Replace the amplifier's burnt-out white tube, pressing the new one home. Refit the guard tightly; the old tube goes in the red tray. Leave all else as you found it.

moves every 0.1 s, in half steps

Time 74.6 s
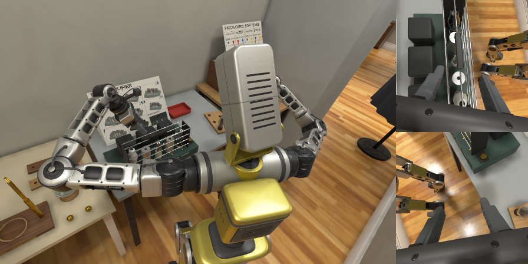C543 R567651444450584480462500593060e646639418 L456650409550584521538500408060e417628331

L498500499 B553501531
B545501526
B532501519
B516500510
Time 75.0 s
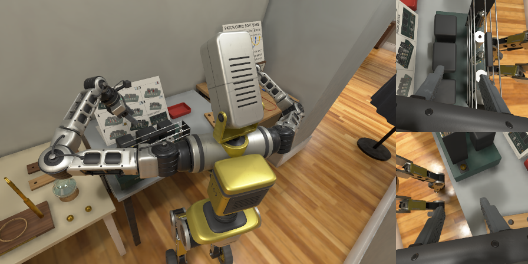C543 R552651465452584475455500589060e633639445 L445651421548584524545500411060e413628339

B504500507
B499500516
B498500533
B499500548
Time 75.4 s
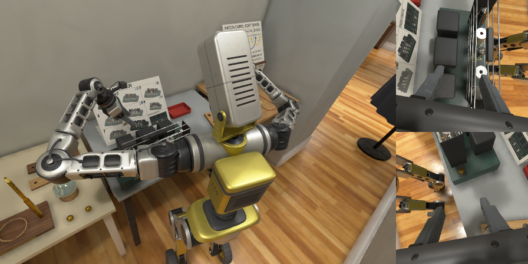C543 R546651465453584473450500587060e628639451 L442650416547584527550500414060e414628333

R497500501 L498500499 B500500559
B501500566
L498500499 B501500567
B501500564
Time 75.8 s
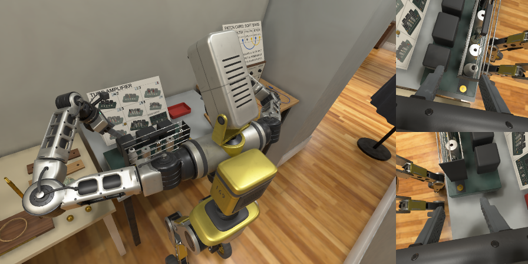C543 R525651464459584464434500575060e608639466 L432650395541584536566500425060e421628308

B500500556
B500500545
L501500502 B500500530
B500500514
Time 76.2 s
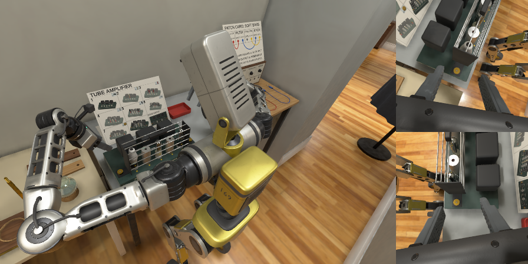C543 R509651460465584459424500565060e592639474 L427650379535584541576500435060e429628291

R503500500 L502500503
hold
hold
hold
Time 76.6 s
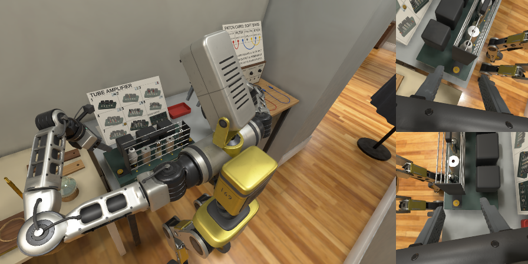C543 R509651460465584459424500565060e591639474 L427650379535584541576500435060e429628291

hold
E488503
E468508
E452512
E454512
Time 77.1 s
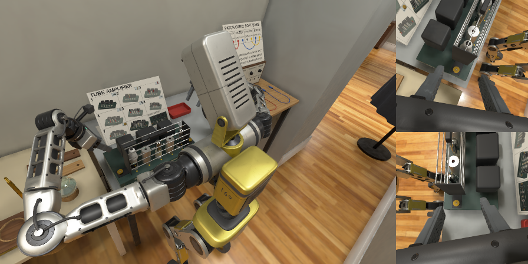C543 R509651460465584459424500565060e591639474 L427650379535584541576500435060e429628291

hold
hold
hold
hold
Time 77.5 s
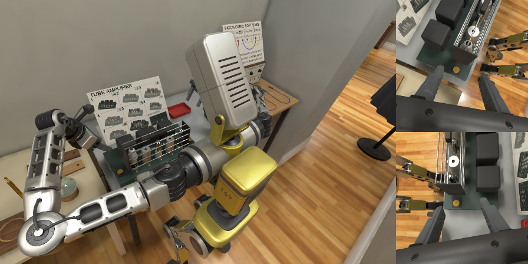C543 R509651460465584459424500565060e591639474 L427650379535584541576500435060e429628291

hold
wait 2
R501516496 L502516501
R502538491500500500497 L502536504500500500496
R506568484500500500507 L502568507
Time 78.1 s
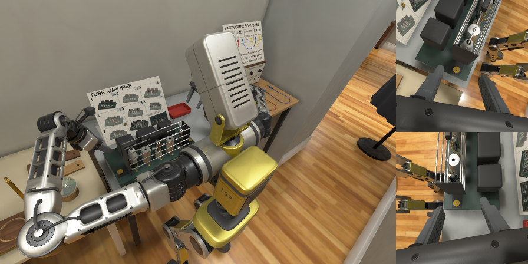C543 R510655459465584459424500565058e593641473 L428654379535584541576500435056e429629290

R508592478500500500506 L502594507
R508604475 L503604508
R508604475500500500497 L502606510500500500495
R509604474 L502606510
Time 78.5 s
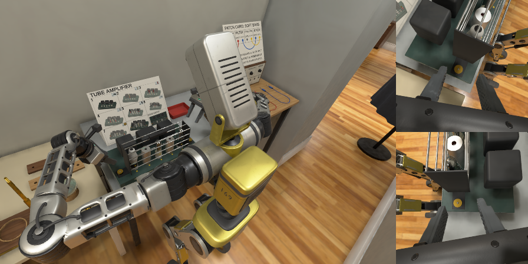C543 R511676454465584459424500565051e600648470 L428676381536584541576500435051e430631290

R508600475 L502600510
R506576481 L502576507
R505546488 L502548504
R502522494 L502520501
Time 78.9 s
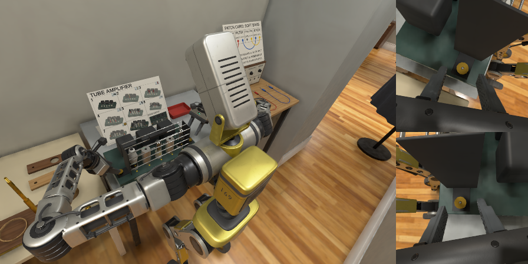C543 R513693450465584459424500565051e604653467 L429693383536584541576500435051e429634292

L500506500
hold
hold
L500498500
hold
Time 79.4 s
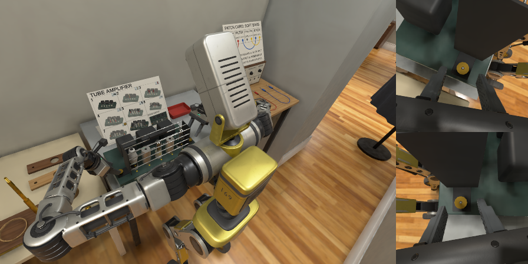C543 R513694449465584459424500565051e604653467 L429694383535584541576500435051e429635292

hold
hold
R495516490500500500490 L511516509500500500491
R488532480500500500484 L520530517500500500484
R490536478 L521536518
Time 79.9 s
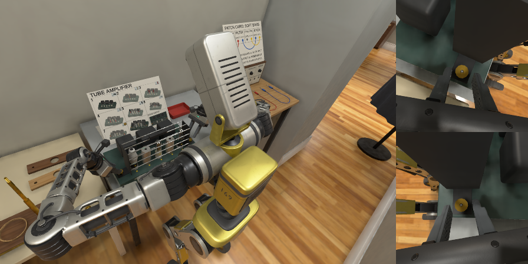C543 R511697447465584459424500565035e603655466 L431697384535584541576500435035e428636293

R495532485500500500497 L514532515500500500497
R497526492 L509528508
R497522495500500500496 L505522504500500500496
R493512484 L505512515
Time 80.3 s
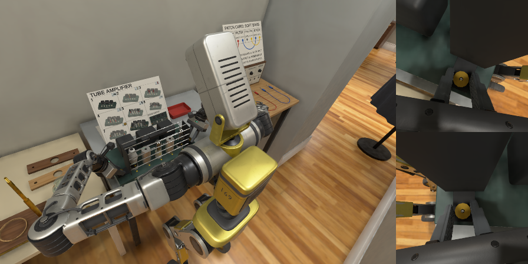C543 R510703445465584458424500565028e602658465 L433703386535584541576499435028e427639296

R488502477 L510504525
R485500487 L515500516
R488500505 L511500496
R511500530 L490500468
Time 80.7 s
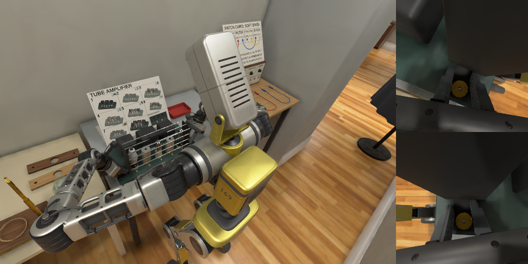C543 R508704443465584459424500565028e599659466 L436704389535584541576500435028e427640297

R533498544 L468498457
R535500536 L468502467
R517498504 L484502497498500499500
R491500471 L509500529
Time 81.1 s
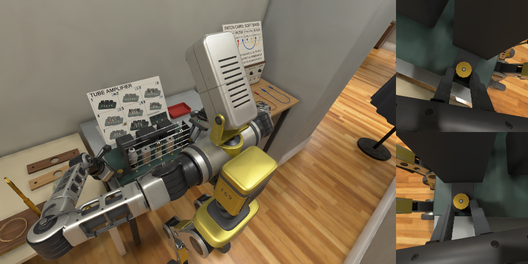C543 R513704448464584459424500565029e605656465 L430704384535584541576500435028e428638294

R470500456 L529498543e487512531
R469502468 L528498529
R483502496 L516498503
R509500529 L492500469
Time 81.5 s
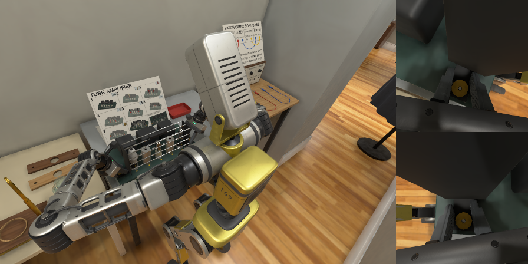C543 R508704443465584459424500565028e599659466 L436704389535584541576500435028e427639297

R532498543 L468500457
R532498533 L469502468
R517498501 L483500499
R491500471 L509498529
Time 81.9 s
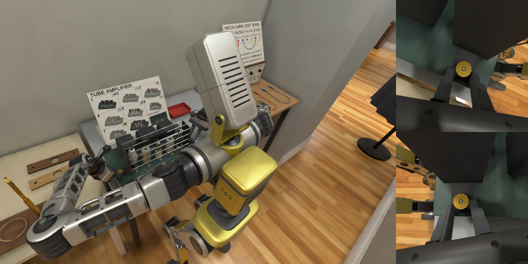C543 R513703448465584459424500565029e605656465 L430704384535584541576500435028e428637294

R470502456 L530500544
R469502468 L529498530
R483500498 L516498503
R509498529 L491500471
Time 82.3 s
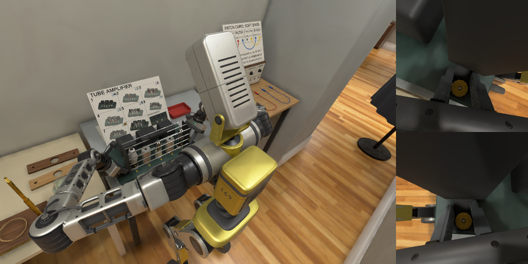C543 R508704443465584459424500565028e599659466 L436704389535584541576500435028e427639297

R533500541 L468500457
R532500533 L471500470
R519498503 L484500500
R491500471 L509500529
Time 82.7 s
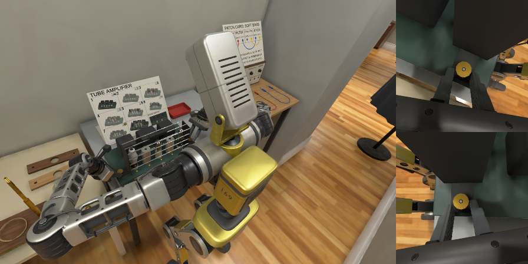C543 R513703448464584459424500565029e605656465 L430704384536584541576500435028e428638294

R470500456e469512508 L530500544
R469504468 L529502530
R483502496 L516500503
R509500529 L491500471
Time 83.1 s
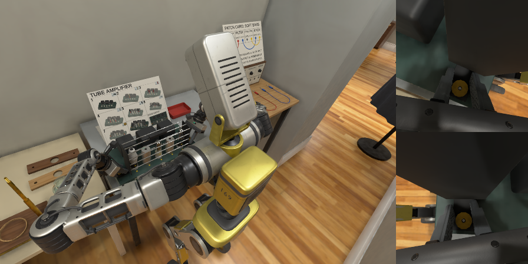C543 R508703443465584459424500565029e599658466 L436704389535584541576500435028e427640297

R532500543 L468500457
R531498532 L471500470
R517498504 L484500497
R491500471 L509500529
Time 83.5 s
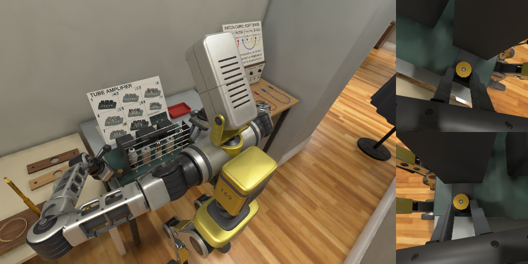C543 R513703448465584458424500565029e605656465 L430703384535584541576500435028e428638294

R468500457 L532500543
R468504470 L531500529
R483502496 L516500503
R511500528 L491500471
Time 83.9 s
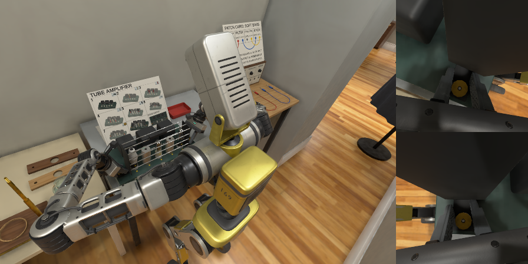C543 R508703443465584459424500565029e599659466 L436704389535584541576500435028e427640297

R533500544 L468500457
R534500534 L469502468
R517500504 L484500497
R489500470 L509500529e489506522
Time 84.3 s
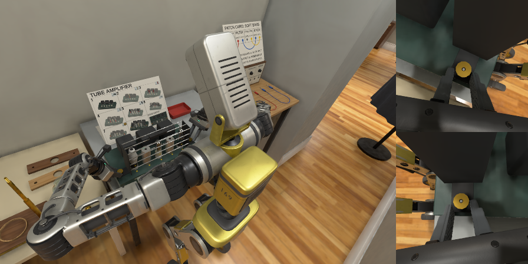C543 R513703448464584459424500565029e605656465 L430703384535584541576500435028e428638294

R468500457 L530500544
R469500468 L529498530
R483500498 L517498502
R509500529 L491500471
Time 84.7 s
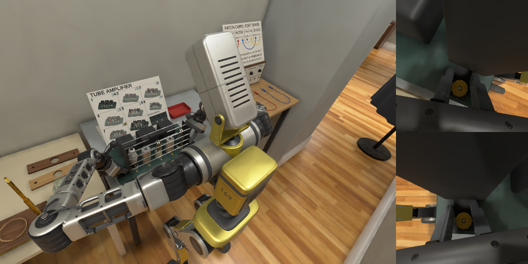C543 R508703443465584459424500565028e599659466 L436703389535584541576500435028e427639297

R532500543 L468500457
R534500531 L469502471
R517498504 L483502499
R489500472 L509500529
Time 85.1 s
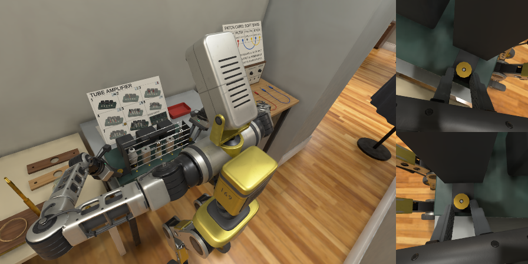C543 R513703448465584459424500565029e605656465 L430703384535584541576500435028e428637294

R468500457 L530498544
R469500471 L531498532
R483500496 L517498504
R509500529 L491500471
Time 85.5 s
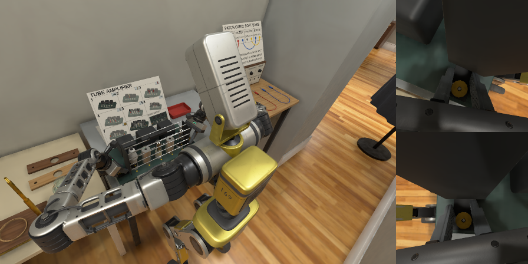C543 R508703443465584459424500565028e599659466 L436703389535584541576500435028e427639297

R532500543 L467500456
R532500533 L468502467
R516498503 L484502497
R491500471 L509500529
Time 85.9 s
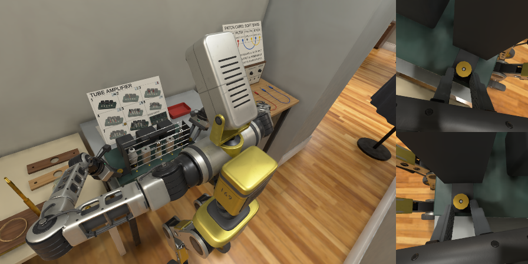C543 R513703448465584459424500565029e605656465 L430703384535584542576500435028e428637294

R468500457 L532500543
R469502468 L531498532
R483500498 L517498502
R509498529 L491500471
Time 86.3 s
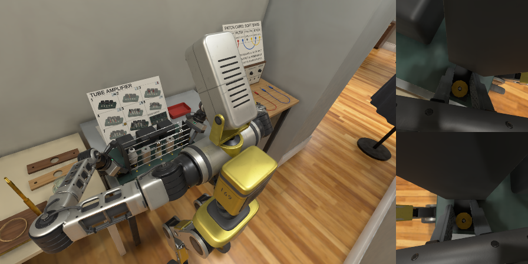C543 R508703443465584459424500565028e599659466 L436703389535584541576500435028e427639297

R532500543 L468500457
R532500533 L469502468
R520500507 L481502494
R511500493 L489500507
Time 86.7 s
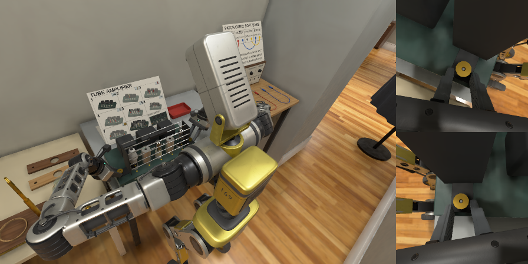C543 R513703448465584459424500565029e605656465 L430703384535584541576500435028e428637294

hold
hold
hold
R482502474 L515498526
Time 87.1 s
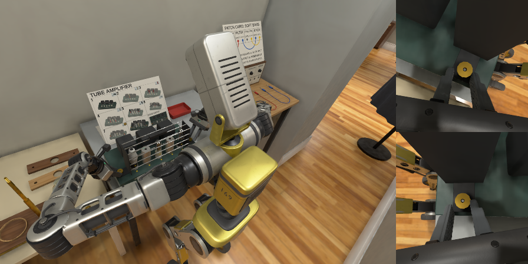C543 R514702448464584459424499565029e605656465 L430703384536584541576499435028e428638294

R464502456 L533498544
R466504466 L531500532
R483504496 L517500501
R509500529 L492500469
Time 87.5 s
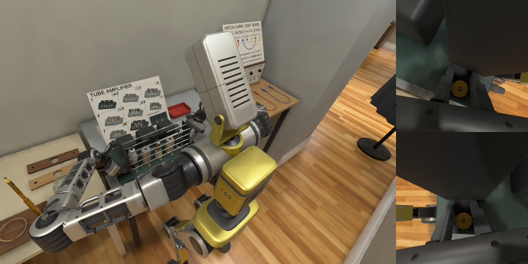C543 R508703443465584459424500565028e599659466 L436703389535584541576500435028e427640297

R532500543 L468500457
R532500533 L469502471
R519498503 L484500497
R489500472 L509500529
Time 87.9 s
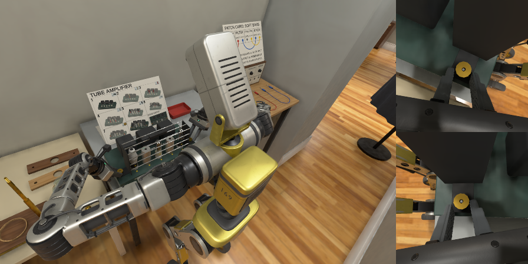C543 R513703448465584459424500565029e605656465 L430703384535584541576500435028e428638294

R467500456 L530500544
R469504468 L529498530
R483504496 L516498503
R509500529 L492500472
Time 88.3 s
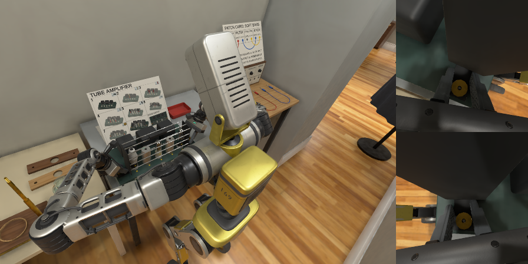C543 R508703443465584459424500565028e599659466 L436703389535584541576500435028e427640297

R532498543 L468500457
R532498533 L469500468
R517498504 L483502499
R491500471 L508502531
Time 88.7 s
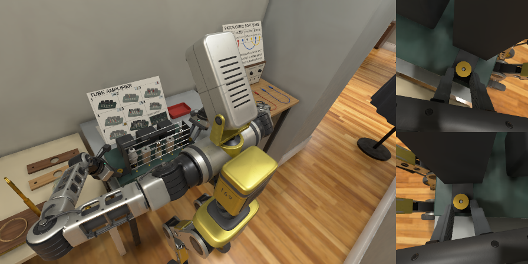C543 R513703448465584459424500565029e605656465 L430703384535584541576500435028e428638294

R468502457 L530500544e486512532
R469502468 L529498530
R483500498 L517498504
R509500529 L492500469
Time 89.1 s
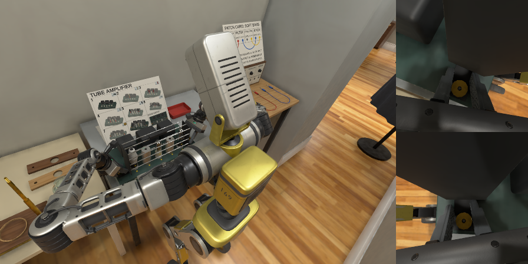C543 R508703443465584459424500565028e599659466 L436703389535584541576500435028e426639297

R532500543 L468498457
R534500534 L469502471
R517500504 L483502501
R491500471e493500502 L508500531
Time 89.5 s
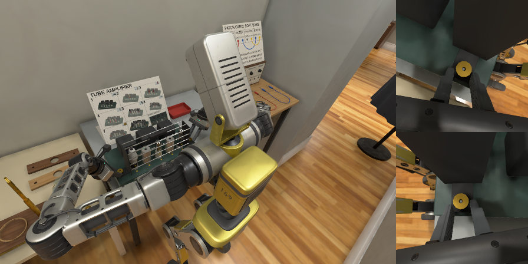C543 R513703448465584459424500565028e605656465 L430703384535584541576500435028e428637294

R468500457e471512507 L532500543
R469502468 L529498530
R483502498 L516498500
R509500529 L492500469
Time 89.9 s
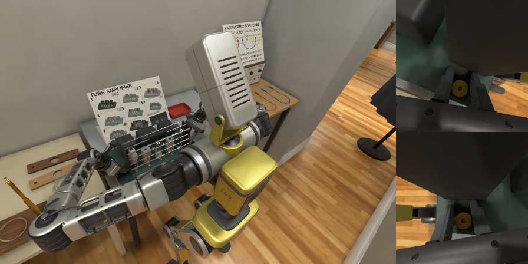C543 R508703443465584459424500565028e599659466 L436703389535584541576500435028e427639297

R532498543 L468500457
R531498532 L471502472
R517500501 L483502499
R489502470 L503500515
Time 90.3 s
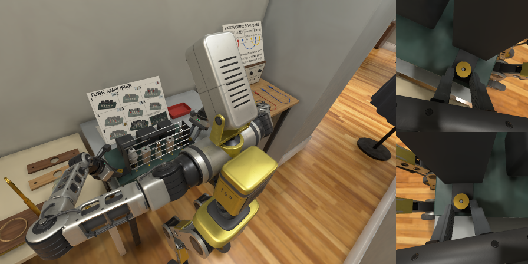C543 R513703447465584459424500565028e605656465 L430703384535584541576500435028e428637294

R468500457 L518498518
R469500471 L517498514
R483500499
R509500529
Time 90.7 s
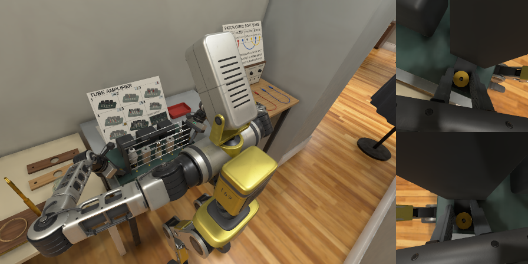C543 R508703443465584459424500565028e599659466 L433703386535584541576500435028e427638295

R532500543
R531500532
R517500501
R489500470
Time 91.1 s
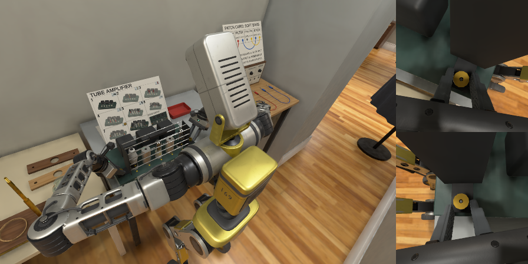C543 R513703448465584458424500565028e605656465 L433703386535584541576500435028e427638295

R468500457
R471500470
R482500500
R508500531 L500500500
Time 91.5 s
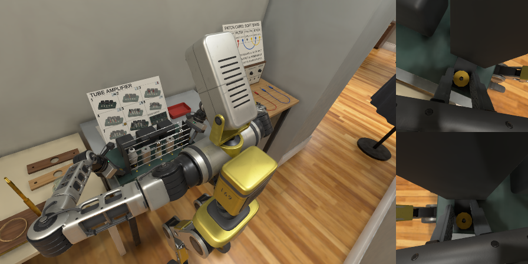C543 R508703443465584459424500565028e599659466 L433703386535584541576500435028e427638295

R532500543
R534500531
R517500504
R495500485
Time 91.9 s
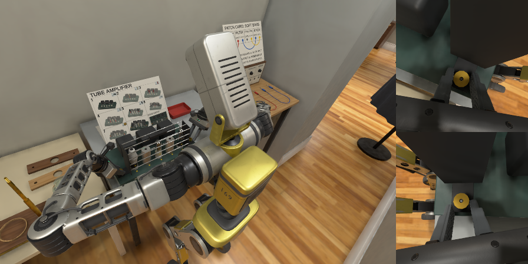C543 R513703448465584458424500565028e605656465 L433703386535584541576500435028e427638295

R479500482
R483500489
hold
hold
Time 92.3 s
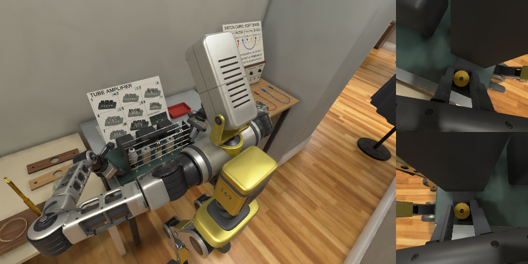C543 R510703445465584459424500565028e602657466 L433703386535584541576500435028e427638295

R500500500500500500487 L500500500500500500487
hold
hold
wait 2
R500494500 L500496500
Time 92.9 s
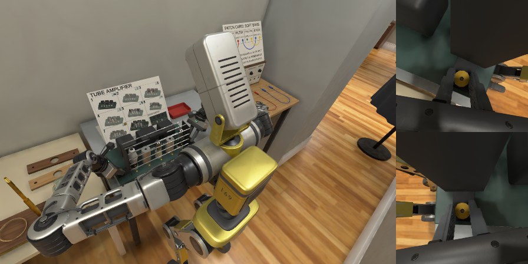C543 R510703445465584459424500565023e602657466 L433703386535584541576500435024e427638295

R500490500 L500492500
L500492500
hold
hold
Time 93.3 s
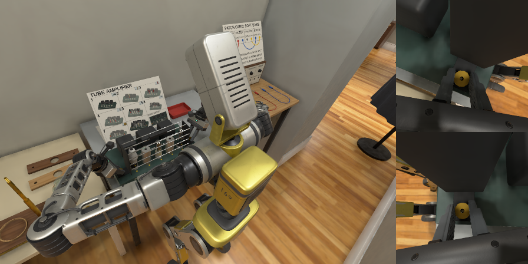C543 R510701445465584459424500565023e602657466 L433702386535584541576500435024e427638295

hold
R500494500 L500494500
R499486502 L497486503
R488484514 L490484515
R478488529 L478488529
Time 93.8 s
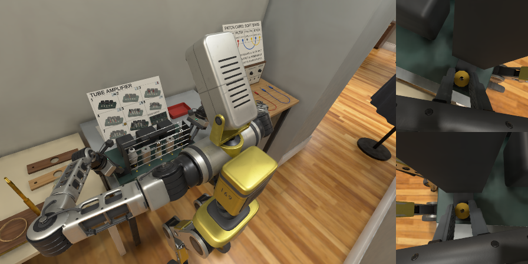C543 R510699446465584459424500565023e601657466 L432699388535584541576500435024e427638296

R468500541 L468500541
R464512545 L465512547
R474522533 L474522533
R489526517 L487526515
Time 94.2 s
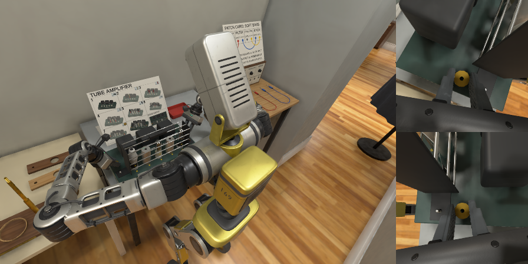C543 R503701455465584458424500564023e593659468 L425701396536584541576499435024e424642305

R498520506 L497522503
R500514500 L500514500
hold
R500502500500500500514 L500502500500500500515
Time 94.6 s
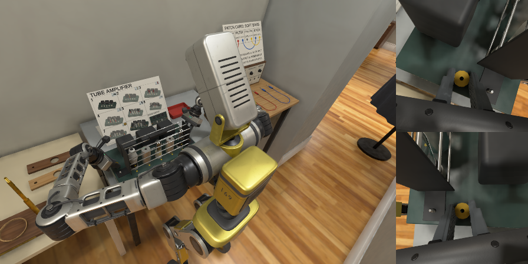C543 R502704455465584459424500565023e593660467 L425705397535584541576500435024e424644306

R500500500500500500513 L500500500500500500512
L500500500
R500500500
hold
hold
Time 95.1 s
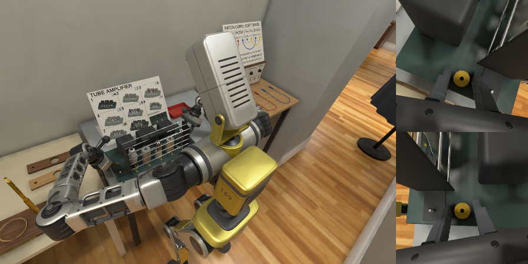C543 R502704455465584459424500565036e593660467 L425705397535584541576500435036e424644306

R500492500 L500484500
R502482501500500500506 L498462499499502502500
R510470506 L495430496499504502500
R521462515500500500504 L495404496499504502500
